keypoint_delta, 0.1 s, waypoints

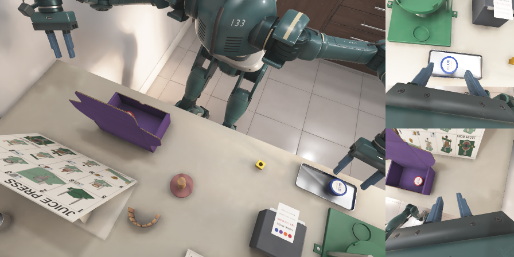R -401 541 526, 2 86 -51, -100 1 -1, 33. L 497 663 159, -29 85 -44, -84 0 55, 74. Base. Camera 1604, 2 90 44, 100 -2 0

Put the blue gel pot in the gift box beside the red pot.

R499499500 L499500501500500499500500500 B500499500
